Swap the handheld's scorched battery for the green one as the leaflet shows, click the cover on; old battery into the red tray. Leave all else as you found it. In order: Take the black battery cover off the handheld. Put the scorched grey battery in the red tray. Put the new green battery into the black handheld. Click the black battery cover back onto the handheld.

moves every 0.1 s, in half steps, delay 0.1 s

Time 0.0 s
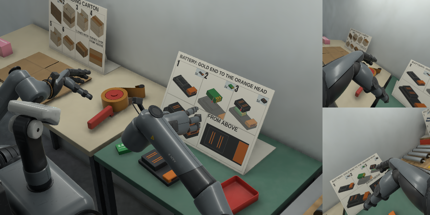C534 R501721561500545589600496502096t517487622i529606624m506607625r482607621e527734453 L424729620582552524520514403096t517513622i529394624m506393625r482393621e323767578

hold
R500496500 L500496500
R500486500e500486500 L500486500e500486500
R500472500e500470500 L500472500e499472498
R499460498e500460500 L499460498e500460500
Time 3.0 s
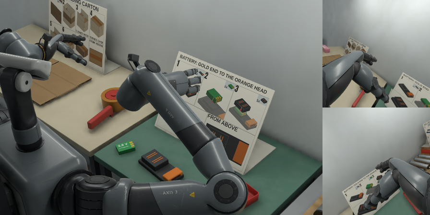C534 R501688561500545590600496502096t517487622i529606624m506607625r482607621e527700453 L424696620582552524520514403096t517513622i529394624m506393625r487460569e323734578

Rt501500500i500501500
Rt520512503i501507497m500504500r500501500
Rt550541496i502520489m500514497r499509497
Rt559571478i503528482m500527491r498516493
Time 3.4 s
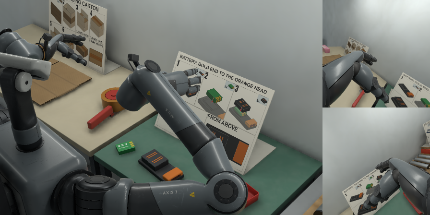C534 R501688561500545590600496502096t529493624i529609622m506609625r482608621e527700453 L424696620582552524520514403096t517513622i529394623m506393625r487460567e323734578

Rt534588458i504532474m500536482r497529483
Rt497577456i502520482
Rt480547472m500516488
Rt484518491i500501499m500508493r499505495
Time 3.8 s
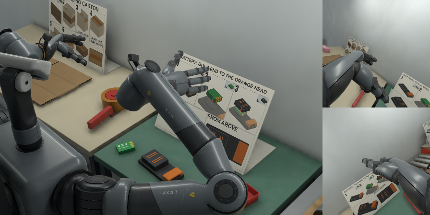C534 R501688561500545590600496502038t575590580i533641599m506647608r479637605e527700453 L424696620582552524520514403096t517513622i529394623m506393625r487460567e323734578

Rt492501503i499488511m500494505r500499500
Rt494486511i495458528m500454521r503472515
Rt486472512i492427527m500409505r507429512
Rt474461506i492420512m500408466r508409476
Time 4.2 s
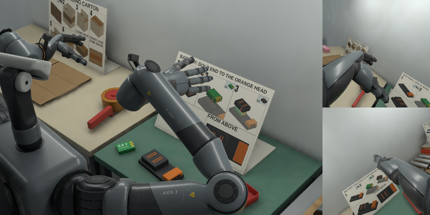C534 R501688561500545590600496502020t562595581i531627612m506636615r480631608e527700453 L424696620582552524520514403096t517513622i529394623m506393625r487460567e323734578

Rt467458495i495446499m500443454r505434450
Rt476472494m500482469r502473457
Rt488485495i500497499r500496481
Rt489494495i500505502m500499494r500499494
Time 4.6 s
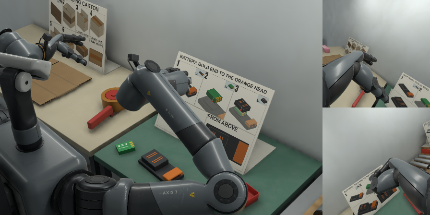C534 R501688561500545590600496502000t535550585i523538620m506544580r487540572e527700453 L424696620582552524520514403096t517513622i529394623m506393625r487460567e323734578

R503502501501498502500t489497497r500500496 L503500498497500499500t500497501i500502501m500503500
R507512505507492512500t490497497i501508504 L513500499483498498500t500491503i500504502m500505501r500500499
R514526513514486524500t491498497i501510505 L525502499466496497500t500498501i500502501m500502500r500499500
R517544518519476537500t491497497i501510505 L545508497446492494500t500489503i500505502m500506501r500500499
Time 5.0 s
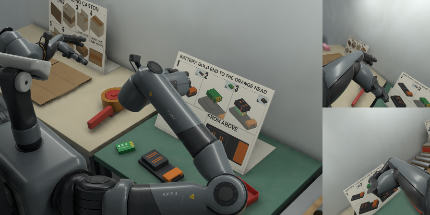C534 R501690562494541591600502506000t535548585i522534618m506544575r487540567e527705449 L426696620582553520521505402095t517508623i529397625m506397625r487460566e325728582

R514558520525466550500t491498496 L558514496429488493500t500503499i500499499m500499499r500500501
R506568515530462564500t491497497 L566522494416484491500
R500568507533464573500t491498496e462614439 L569530492410480488500
R497560499533472580500t491497497e453618451 L568534493408476482500m500499500
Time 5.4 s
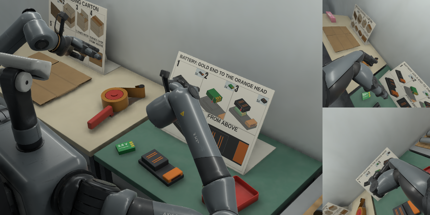C534 R502702566459512590586538534000t535548585i522533617m506544575r487540567e521727436 L440700617584554497529451418094t517509623i528401626m506396624r487460567e332706593

R500550496532480583500t491498496 L564536495410472476500
R501544495530486587500t491497497 L560538495411470473500e514448501
R500542496526490589500t491498496 L559538494413468470500
R493536495522492589500t491497497 L557540487414466467500
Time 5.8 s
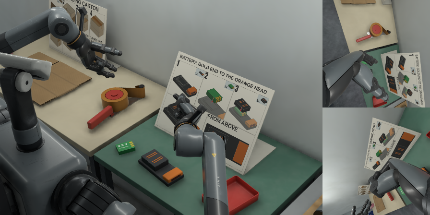C534 R502710565453468582551567555000t535548585i522533617m506544575r487540567e512744431 L453706615592536486530410468096t517510623i528401626m506396624r487460567e335695594

R484530496520494590500t491498496 L552540482414464467500
R480526498516494590500t491497497 L543542482415460466500
R478524499514494591500t491498496 L538546482417458465500e489550504
R481528504508494590500t491497497 L535546484420456466500
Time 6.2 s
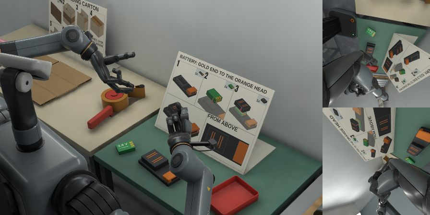C534 R501717563485433573497574567000t535548585i522533617m506544575r487540567e496764432 L465714613600508501507407537096t517510623i528401626m506396625r487460567e336694594

R486534508504496590500t491498496 L532544484422454465500
R487538510501498590500t491497497 L536542479422452465500
R488540511499498591500t491498496 L539540475423452466500
R492544509495500591500t491497497 L542538473423450466500
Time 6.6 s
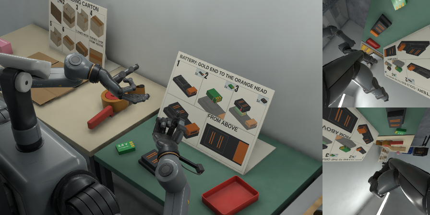C534 R500724565532435569450550570000t535548585i522533617m506544575r487540567e485771433 L472724611593495536467448579096t517510623i528401626m506396625r487460567e334711595

R494546506492500590500t491498496e551464489 L544536472423448471500
R501556506485500590500t491497497e551462496 L545538469421446476500
R503566510477500587500t491498496 L542540469420446482500
R504572514468500584500t491497497 L535544466419448487500
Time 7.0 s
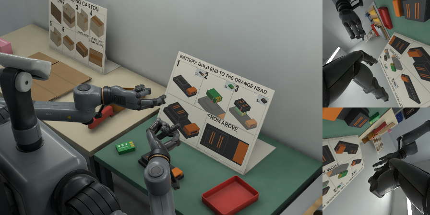C534 R500736567565475571428509569000t535548585i522533617m506544575r487540567e494765432 L481734607572511569430507571096t517510623i528401626m506396625r487460567e342736594

R501570518460498583500t491498496 L529550462415452494500
R499566522455496582500t491497497 L525554463413454497500
R496560521454498580500t491498496 L520554463412454500500
R491552517454500580500t491497497 L511558463411456503500
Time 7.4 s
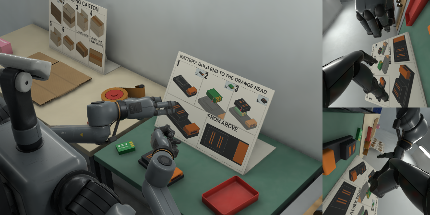C534 R500754571562537570432482571000t535548585i522533617m506544575r487540567e510751436 L487747600546555570413543523096t517510623i528401626m506396625r487460567e360758588

R486544513454500580500t491498496 L503560466412458505500
R483538510454502580500t491497497 L494556469412460507500
R483536507456506579500t491498496 L486554469412464507500
R484536505465508571500t491497497 L479546473422470506500
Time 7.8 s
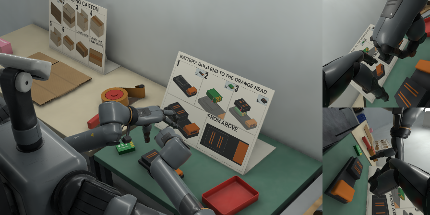C534 R496767573518588545452469582000t535548585i522533617m506544575r487540567e522732448 L487764590524595522414531460096t517510623i528401626m506396625r487460567e378773573

R486534504472508560500t491498496 L477538476432476507500
R489530502479506544500t491497497 L478524483449484504500
R494522501488504530500t491498496 L484514488469490502500
R496512500495502515500t491497497 L493504495485496502500
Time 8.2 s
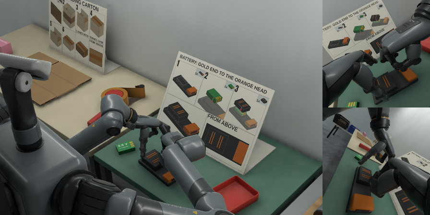C534 R493774574485595529469468589000t535548585i522533617m506544575r487540567e524729451 L482771585519596482421505439096t517510623i528401626m506396625r487460567e379776566

Rt491498496 L497500499
Rt491497497
R500500500t491498496
R500504500t491497497 L500502500t500493501i500500499m500504500
R498514501t491498496 L500514500t500487501i500505499m500509500
